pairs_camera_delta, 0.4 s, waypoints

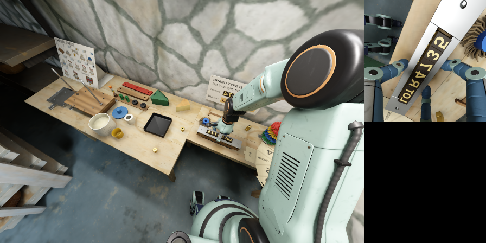R 223 78 728, -1 56 83, 43 -74 51, 60, tips 0 -41 147, 33 19 146, -29 19 146. Base. Camera 717, 0 -54 -84

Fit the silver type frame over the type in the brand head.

position x=-1 y=+5 z=+7 rotation rx=-0.4 ry=+0.3 rz=-0.3 grip=-15 thumb thumb_x=+0 thumb_y=+18 thumb_z=-5 index index_x=-1 index_y=-9 index_z=-1 middle middle_x=+3 middle_y=-10 middle_z=-2 | base forward=+0 left=+0 turn_left=+0.0
